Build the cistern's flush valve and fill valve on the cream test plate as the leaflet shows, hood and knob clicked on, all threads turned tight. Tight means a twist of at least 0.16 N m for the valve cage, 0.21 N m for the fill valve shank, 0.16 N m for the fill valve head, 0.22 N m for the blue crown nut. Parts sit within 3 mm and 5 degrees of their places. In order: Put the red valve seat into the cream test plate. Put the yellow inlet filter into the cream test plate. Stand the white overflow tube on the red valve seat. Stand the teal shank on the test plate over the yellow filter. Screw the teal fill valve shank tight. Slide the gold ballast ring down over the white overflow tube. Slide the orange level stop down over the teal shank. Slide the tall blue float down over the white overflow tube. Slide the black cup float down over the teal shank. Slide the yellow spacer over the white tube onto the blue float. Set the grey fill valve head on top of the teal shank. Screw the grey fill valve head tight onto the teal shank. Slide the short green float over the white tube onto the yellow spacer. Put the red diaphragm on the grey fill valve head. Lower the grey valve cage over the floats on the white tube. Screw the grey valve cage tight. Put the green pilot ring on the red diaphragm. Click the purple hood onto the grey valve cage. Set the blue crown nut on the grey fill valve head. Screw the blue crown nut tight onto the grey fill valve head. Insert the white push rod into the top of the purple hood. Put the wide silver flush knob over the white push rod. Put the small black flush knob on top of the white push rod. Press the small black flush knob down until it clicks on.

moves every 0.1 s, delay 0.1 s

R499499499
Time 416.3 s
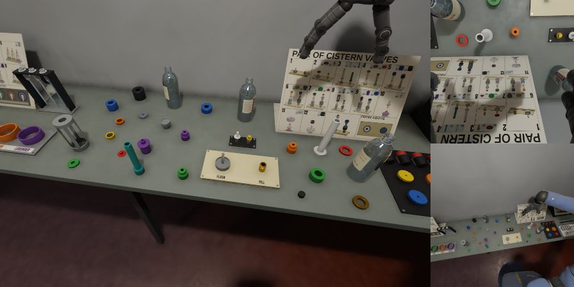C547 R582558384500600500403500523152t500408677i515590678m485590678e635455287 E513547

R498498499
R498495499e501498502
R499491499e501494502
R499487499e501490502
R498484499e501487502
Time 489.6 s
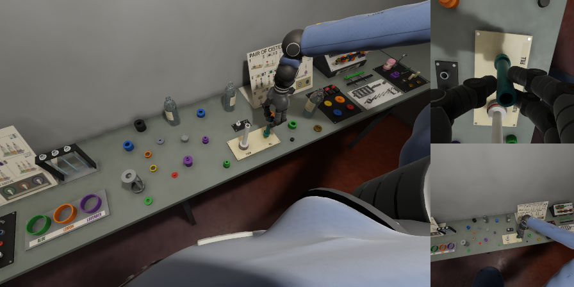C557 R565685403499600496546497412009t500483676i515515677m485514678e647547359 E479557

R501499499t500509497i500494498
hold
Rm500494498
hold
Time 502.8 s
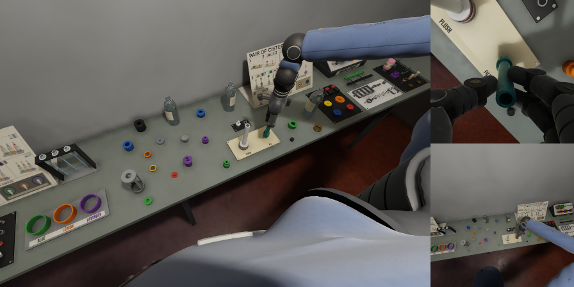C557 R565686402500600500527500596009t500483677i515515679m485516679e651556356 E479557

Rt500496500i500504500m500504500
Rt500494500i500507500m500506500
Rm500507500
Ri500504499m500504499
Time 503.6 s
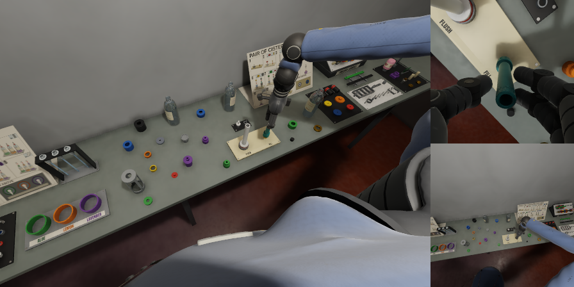C557 R564686402500600500527500596025t500476677i515523678m485524678e651556356 E479557

R500499499501459500500
R501499499500454500500e500498500
R501498499500452500500
R500498499500452500500e498495502
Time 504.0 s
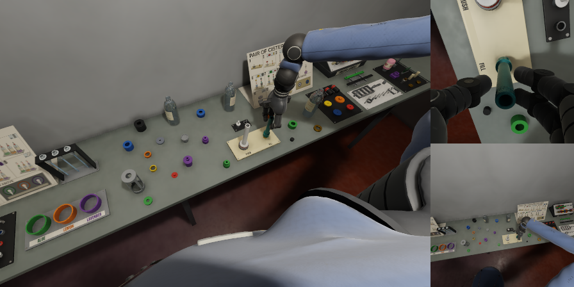C557 R565686402500600500475500597025t500475677i515523678m485523678e651555356 E479557

R500499499500452500500
R500498500500452500500
R500498500500453500500
R500498500501453500500e499496501
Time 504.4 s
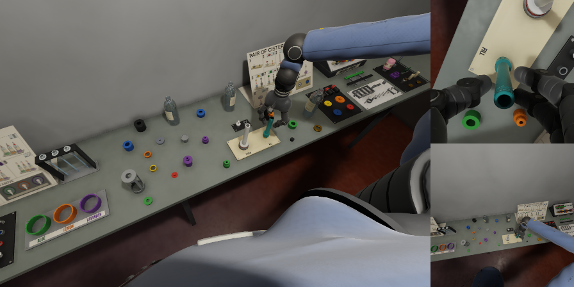C557 R565686402500600500417500556025t500475677i515523678m485523678e651554356 E479557

R499498500501453500500
R499498499500452500500
R499498499500453500500e498496502
R499498500500453500500
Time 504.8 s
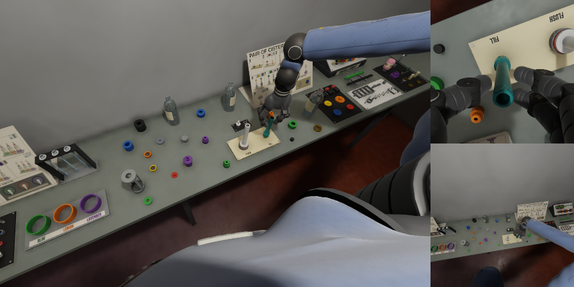C557 R565686403500600500401500486025t500475677i515523678m485523678e650552357 E479557

R499498500501452500500
R499499500501453500500e498496502
R499499499500453500500
R498498499500453499500
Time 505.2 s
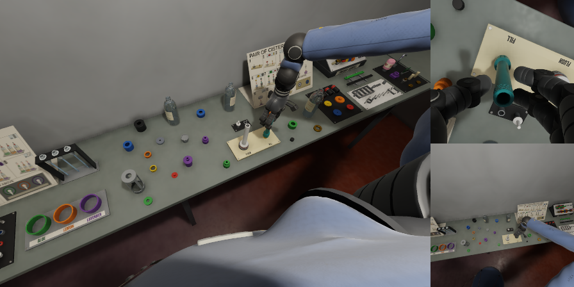C557 R565687403499600500435500424025t500475677i515523678m485523678e650550357 E479557

R498499499501453499500
R498498499501453500500e498497501
R499498498500453500500
R499498498500453500500e498495502
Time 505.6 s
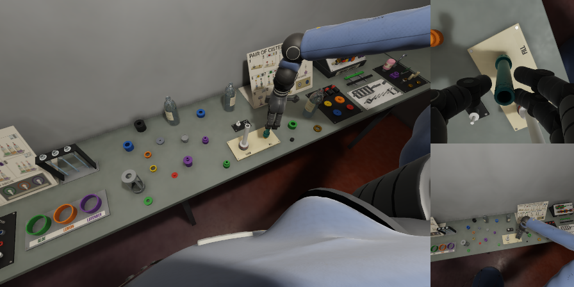C557 R565687403500600500501500400025t500475677i515523678m485523678e648549359 E479557

R498499498500453500500
R498498498500453500500
R498498498500453500500e499497501
R498498498500452500500
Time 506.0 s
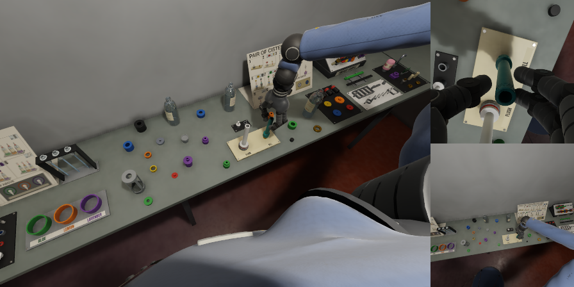C557 R564687403500600500567500426025t500475677i515523678m485523678e647547360 E479557

R499498497500452500500e499495501
R500498497500453500500
R499498497500453500500e499496501
R499499497500453500500
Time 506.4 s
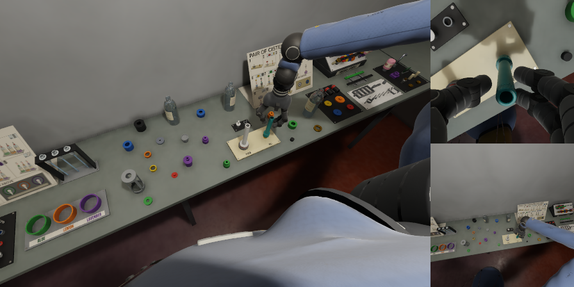C557 R564686403500600500599500489025t500475677i515523678m485523678e646544360 E479557

R500499498500452500500e499495501
R500498498500453500500
R500498498500457500500e499494501
R500498498500475500500
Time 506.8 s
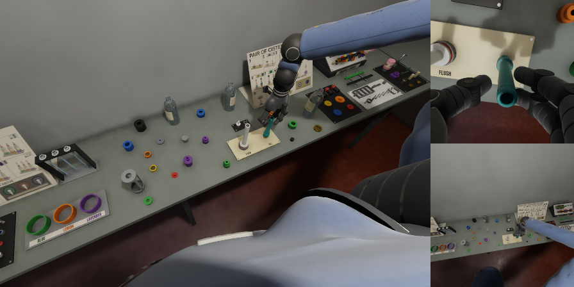C557 R564686402500600500581500558025t500475677i515523678m485523678e645542361 E479557

hold
hold
Rt500502500m500499500
Rt500506500i500496500m500495500
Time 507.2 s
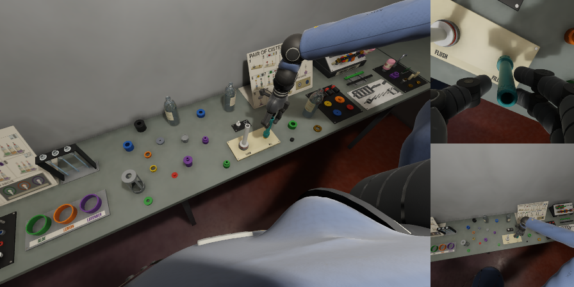C557 R564687402500600500567500574025t500475677i515523678m485523678e645541361 E479557

Rm500495500
Rt500506500i500496500m500495500
Rt500506500i500495500m500495500
Rt500506500m500495500
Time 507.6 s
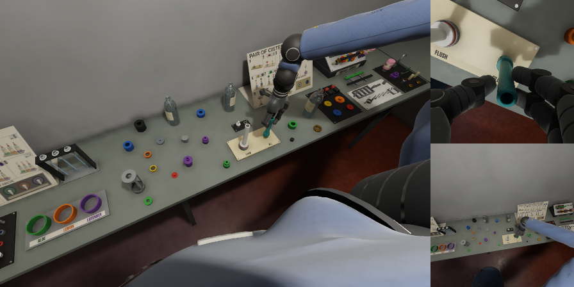C557 R564687402500600500567500574015t500482677i515520678m485518678e645541361 E479557

Rt500501500i500495500m500499500
Rt500503498i500499499m500497498
Rt500507497i500496498m500495498
Rt500509496i500495497m500493497
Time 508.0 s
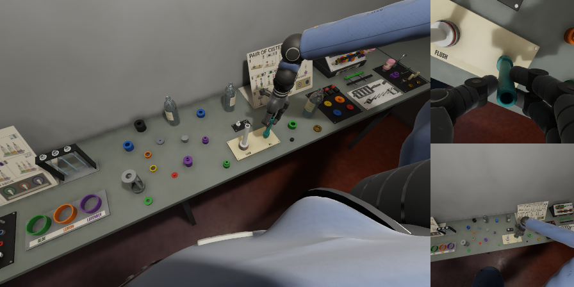C557 R564687402500600500567500574011t500484677i515517678m485517679e645541361 E479557

Ri500495498
R499498499501512500500
R499498500501532500500
R499498500500544500500i500495498e503505498
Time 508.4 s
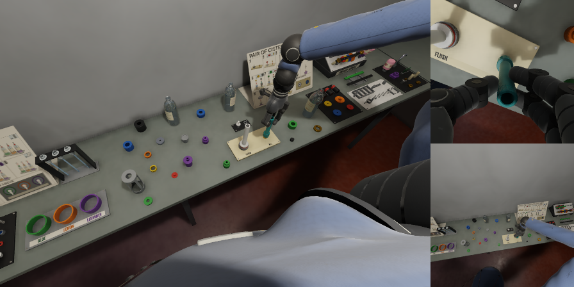C557 R564687402500600500572500569009t500485676i515517677m485516678e645542361 E479557

R499498500500547500500t500509497m500493498
R499498500500547500500
R500498500500548500500
R500498499500547500500i500494498
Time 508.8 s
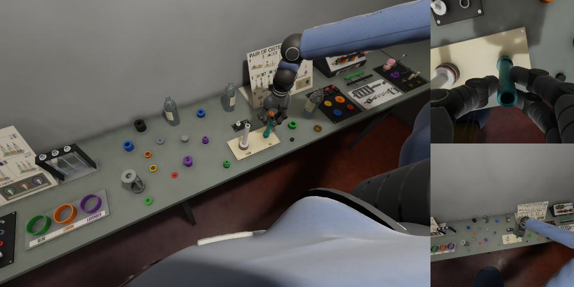C557 R564686402500600500600500507009t500485677i515517677m485516678e646544360 E479557

R500498499500547500500e501502499
R501499499500548500500
R500499498500548500500
R501498498500548500500
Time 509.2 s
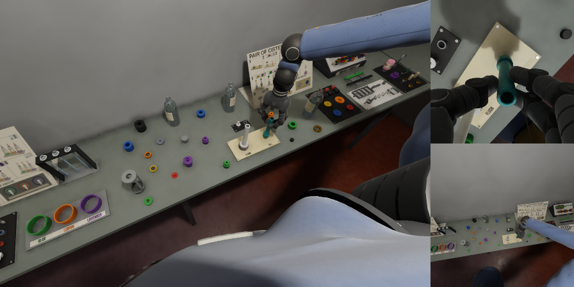C557 R564687403500600500580500440009t500485677i515517677m485515678e647547360 E479557

R501498498500547500500
R501499497500548500500e501503500
R500499497500547500500
R500498497499547500500
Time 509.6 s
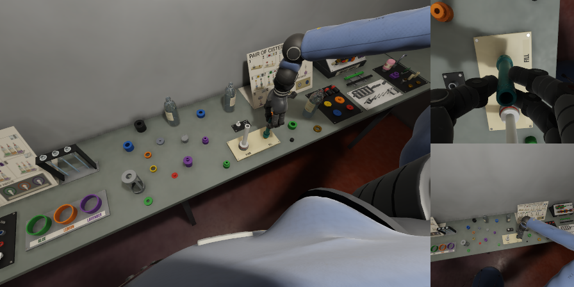C557 R565687403500600500519501402008t500485677i515516677m485515678e648549358 E479557

R500498496499548500500e502504499
R500499496500548500500e501503499
R499498496500548499500i500496499m500496498e501506499
R499498496499547500500e501505499
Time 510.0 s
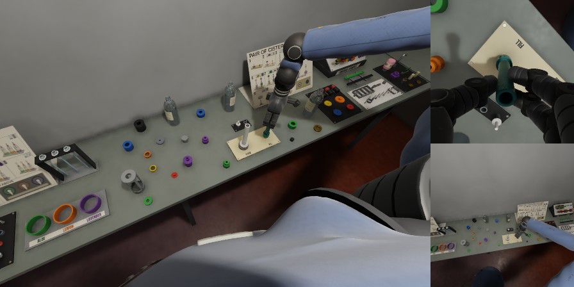C557 R565686403500600501449500414008t500484677i515516677m485514678e649549357 E479557

R498499496499548500500e503504498
R498498495500548500500e502505498
R498498495500547500500e502505498
R497499496500547500500e500504500
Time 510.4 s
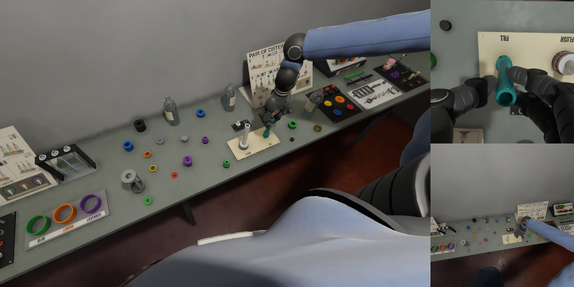C557 R566687403500600501405500469009t500484677i515516677m485515678e650552357 E479557

R497498496500547500500e501505499
R497498496500548501500e501506498
R496499497500547501500e502505498
R496498497500547501500e502504498
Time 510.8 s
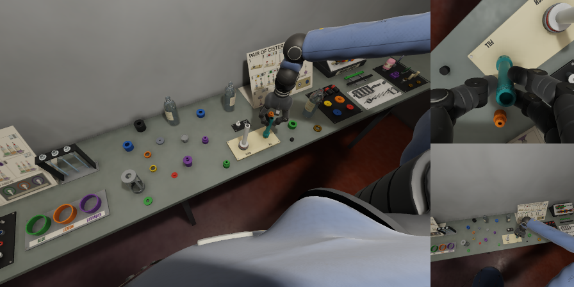C557 R566687402500600500408500540009t500484677i515516677m485515678e651553356 E479557

R496498497500547500500e501505499
R496499498500547500500e500504500
R496498498500548500500e500503500
R496498499500548500500e501505499
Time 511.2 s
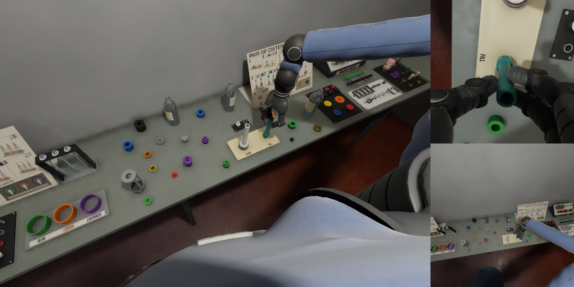C557 R565687402501600500457500590008t500485677i515516678m485516678e651555356 E479557

R496498499500547500500e501505499
R496498499500538501500e502503498
R497498499501519501500
R498498499501505500500
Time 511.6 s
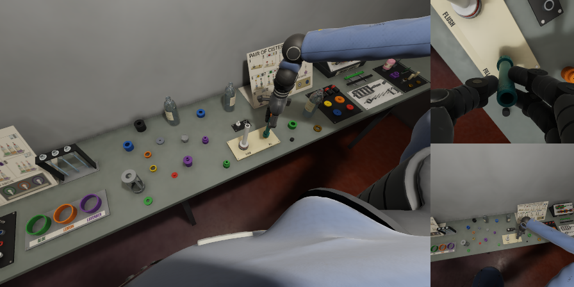C557 R565687402500600500523500597008t500485677i515516678m485516678e651556356 E479557

hold
hold
Rt500505498i500497499m500497499
Rt500501500i500499500m500499500
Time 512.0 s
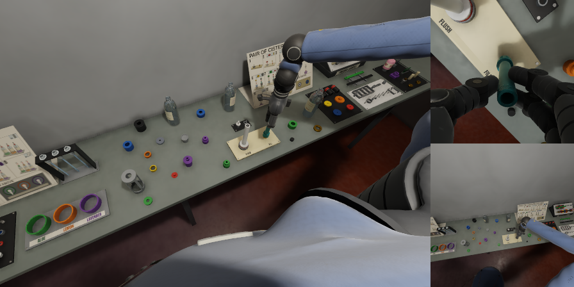C557 R565687402500600500528500596008t500485677i515516678m485516678e651556356 E479557

Rt500499500i500501500m500501500
Rt500497500i500503500m500503500
Rt500496500i500504500m500504500
Rt500491500i500507500m500507500
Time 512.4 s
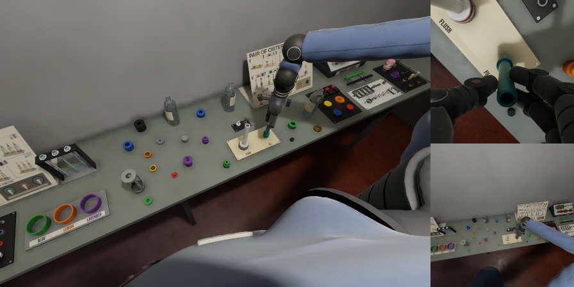C557 R565687402500600500528500596012t500483677i515518678m485518678e651556356 E479557

Rt500493499i500504500m500507500
Rt500496499m500503500
Rm500499500
hold
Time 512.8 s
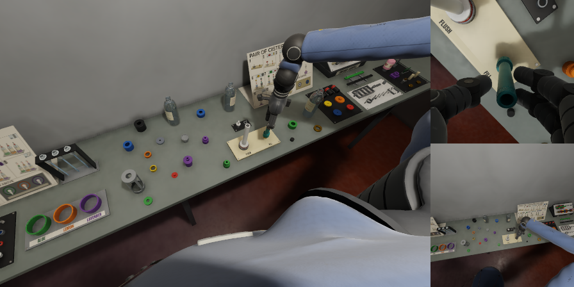C557 R564687402500600500527500596026t500475677i515523678m485525678e651556356 E479557

R499498499500491500500m500499500
R500498499500473500500
R500499499500459500500e499497501
R501499499500454500500
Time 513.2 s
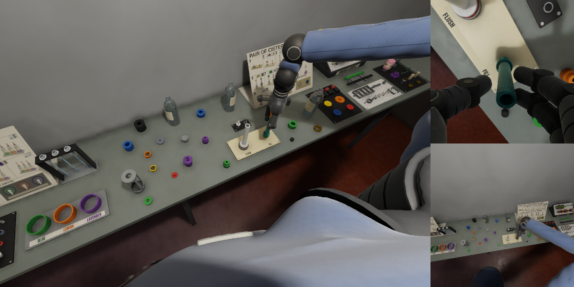C557 R564687402500600500509500600025t500475676i515523678m485523678e651556356 E479557

R501498499500453500500
R501498499500453500500e499497501
R500498499501453500500
R499498500501454500500
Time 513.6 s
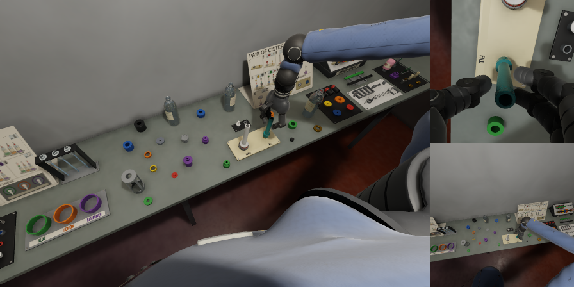C557 R565687402500600500442500582025t500475676i515523678m485523678e651554356 E479557

R500499499500454500500e499498501
R500498500500454500500
R499498500500453500500
R499499499500453500500e498497502
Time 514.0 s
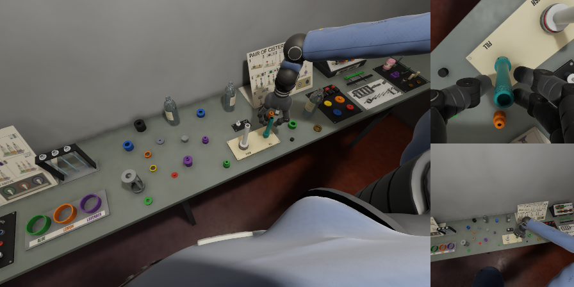C557 R565687402500600500403500524025t500475676i515523678m485523678e651553356 E479557

R499499499501454500500
R499498500501453500500
R499498500500453499500e498495503
R499498500500454500500
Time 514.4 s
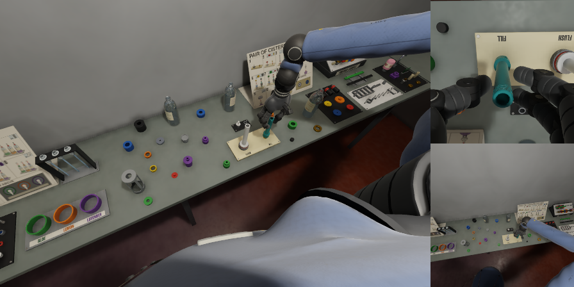C557 R565687403500600500411500455025t500475676i515523678m485523678e650552357 E479557

R498498500500454500500
R499498499501453500500e498496502
R498498499501452500500
R498498499500451500500
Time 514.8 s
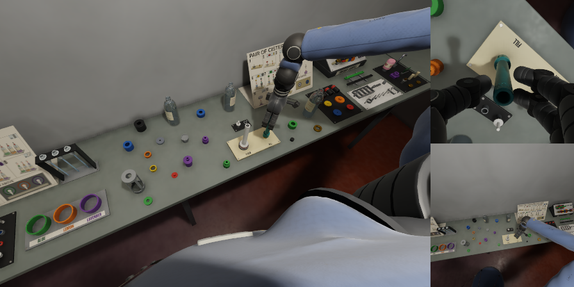C557 R565687403500600500461500408025t500475676i515523678m485523678e649550358 E479557

R498498498500452500500e498496502
R498498499501451500500
R498498498501451500500
R499499497500452500500e496497503
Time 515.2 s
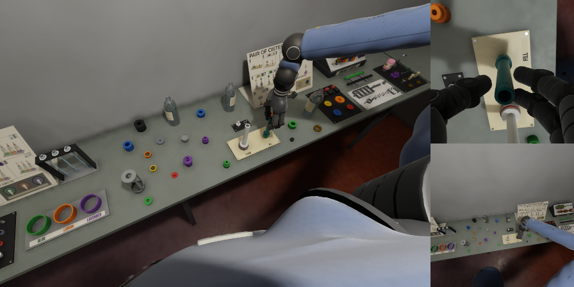C557 R564687403500600500534500406025t500475676i515523678m485523678e648548359 E479557

R499499498500452500500
R498498498500452500500
R499498497500452500500e496495503
R499498497500451500500
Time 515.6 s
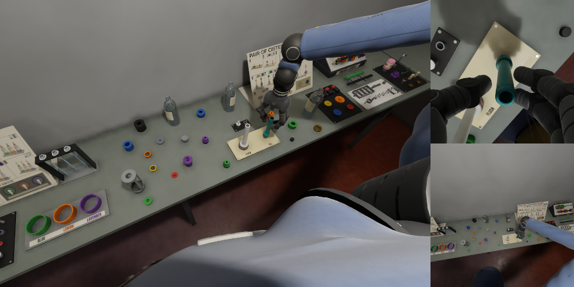C557 R564687403500600500588500453025t500475676i515523678m485523678e647546360 E479557

R499498498501456500500
R500499498501474500500
R500498498500492500500
hold
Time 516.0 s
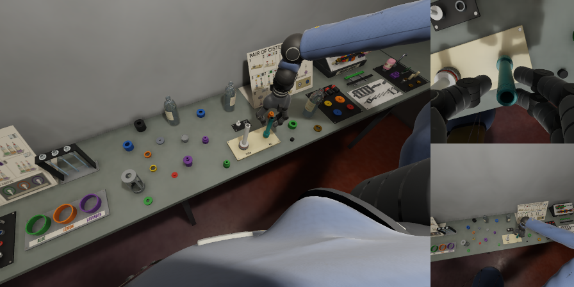C557 R564687402500600500599500511025t500475676i515523678m485523678e646544360 E479557

hold
R499499499t500505500i500495500m500495500
hold
Rt500505500i500495500m500495500
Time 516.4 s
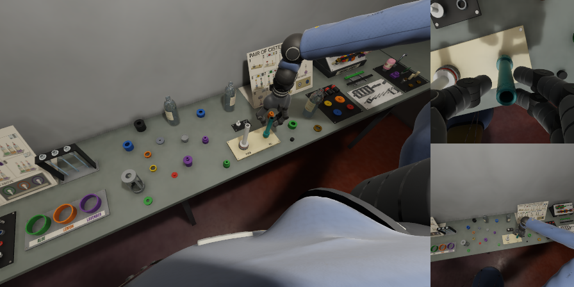C557 R564687402500600500599500512023t500476676i515522678m485522678e646544360 E479557

Rt500505500i500495500m500495500
Rt500505500i500500499m500495500
Rt500505500i500501500m500495500
Rt500501500i500498500m500499500
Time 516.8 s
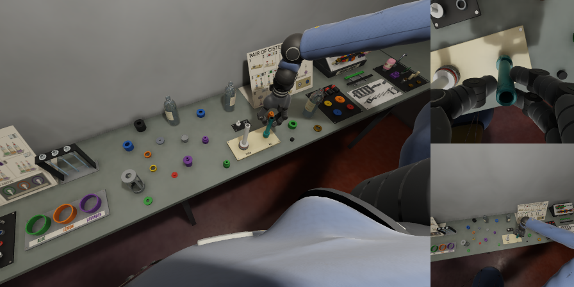C557 R564687402500600500599500511012t500483677i515518678m485516678e646544360 E479557

Rt500510495i500489496m500492496
Rt500518491i500482493m500486493
Rt500519491m500485493
R499498499500504500500i500484494m500487495
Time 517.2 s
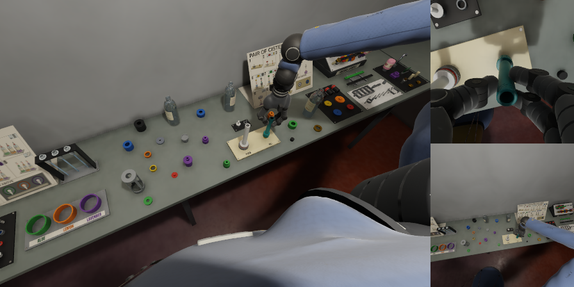C557 R564687402500600500599500511007t500485676i515517677m485513677e646544360 E479557

R500497499500522500500m500487495e501501499
R500497500500539500500t500519491i500483494m500486495
R500498500500546500500t500520490i500483493m500485494
R500498499500548500500t500523488i500481492m500483493e502505498
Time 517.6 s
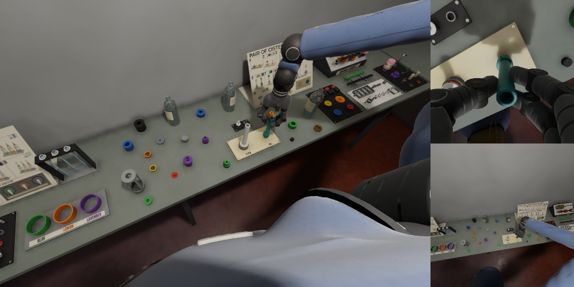C557 R564687403500600500598500480006t500486676i515516677m485513677e646545360 E479557

R500498499500548500500t500525487i500479491m500482492
R500498499500547500500
R501497498500547500500t500525486e503505497
R501498497500547500500
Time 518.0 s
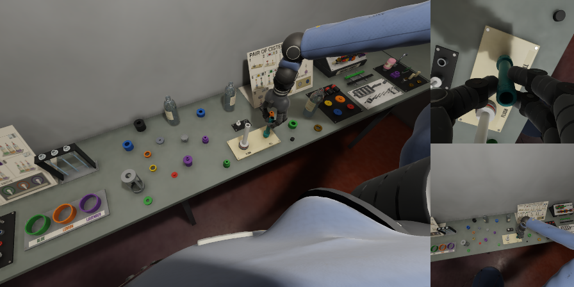C557 R564686403500600500560500420005t500486676i515515677m485512677e648547359 E479557

R500498497500548500500
R500497497500547500500e502504499
R500497496500547500500
R500498496500548500500
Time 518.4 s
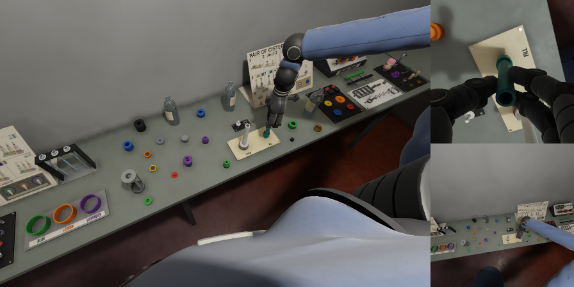C557 R565687403500600500493500400005t500485676i515515677m485511677e649549358 E479557

R500497496499548500500e501505499
R500497496499547500500e501503499
R499498495500547500500e502504498
R499497495500548500500e502504498
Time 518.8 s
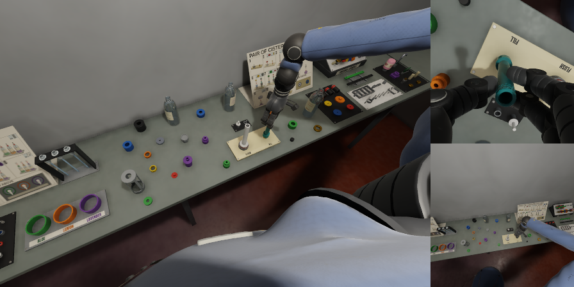C557 R565687403500600500428500430005t500485676i515514677m485511677e649551357 E479557

R498497495500547500500
R498497495500547500500
R497497495499548500500
R497497495499548500500e500503500
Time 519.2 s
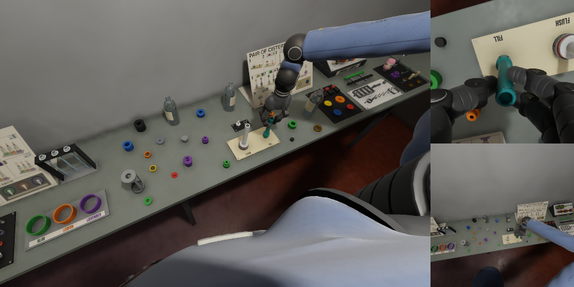C557 R566687403500600501400500495005t500485676i515514677m485511677e650552356 E479557

R496497495500548500500e500502500
R496497496500547500500e501504499
R496497496500547501500e502503498
R496497496500547501500
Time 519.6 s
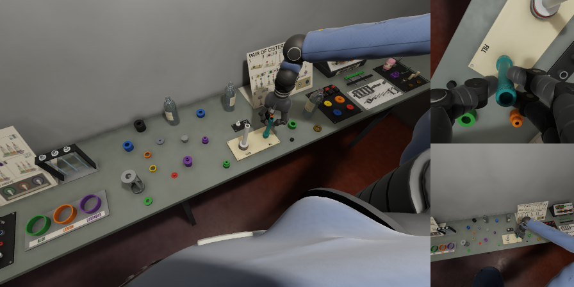C557 R566687402501600500422500563005t500485676i515514677m485511677e650554356 E479557

R495497497500546500500
R496497498500531500500m500481491
R496497498500512500500
R497497498500503500500
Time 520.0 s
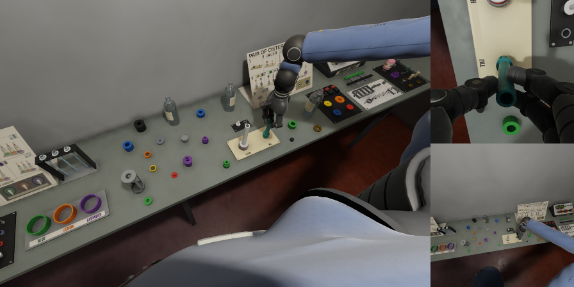C557 R565687402500600500473500596005t500485675i515514677m485513677e651556355 E479557

hold
Rt500522489i500484493m500482492
Rt500509496i500493497m500492497
Rt500499500i500501500m500501500
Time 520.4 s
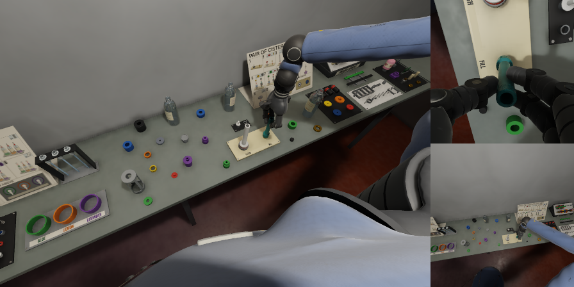C557 R565687402500600500476500597006t500485675i515514677m485513677e651556355 E479557

Rt500498500i500502500m500502500
Rt500498500i500503500m500502500
Rt500497500i500504500m500503500
Rt500489500i500511500m500512500
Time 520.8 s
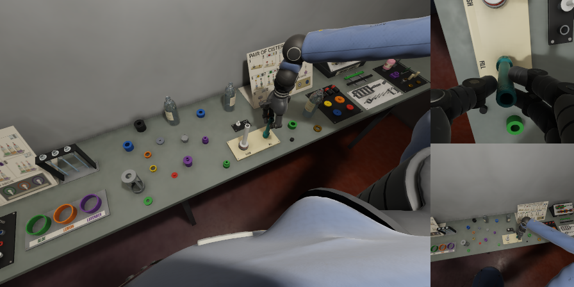C557 R565687402500600500476500597011t500482676i515517678m485516678e651556356 E479557

Rt500486500i500514500m500517499
Rt500489501m500515500
Ri500505500m500506500
R500499499
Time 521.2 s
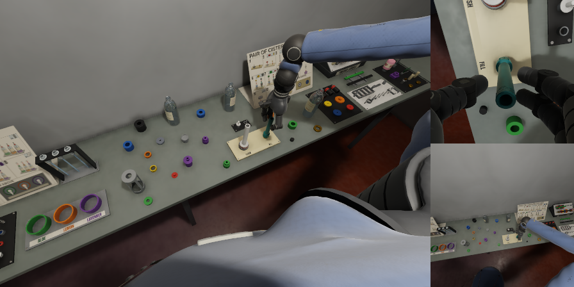C557 R565687402500600500476500597038t500470676i515529678m485531678e651556356 E479557

R499501499501495498500m500498500
R499503498501488496500
R498507498503478493500e486500513
R498511498506468490500e483501515
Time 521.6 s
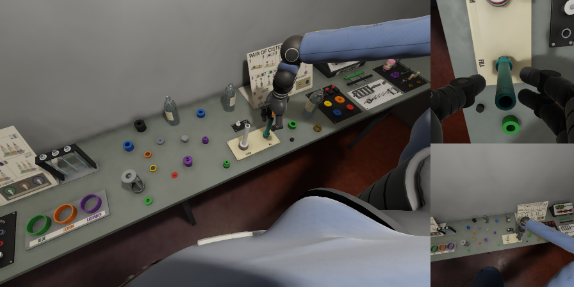C557 R565688402503600501468500595041t500468677i515531678m485531678e649556357 E479557

R498512498508462489500e487505511
R498513497510459490500e493506504
R499515496511460492500e504508495
R500515496511464494500e513508488
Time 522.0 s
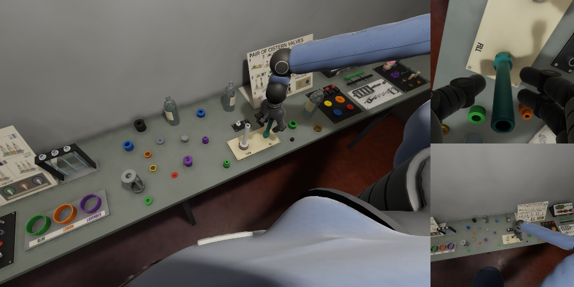C557 R565694402513598517423500563040t500468677i515531678m485531678e644557362 E479557

R501517497509467496500
R501518498507470498500
R501519498506473500500
R502519498506476501500
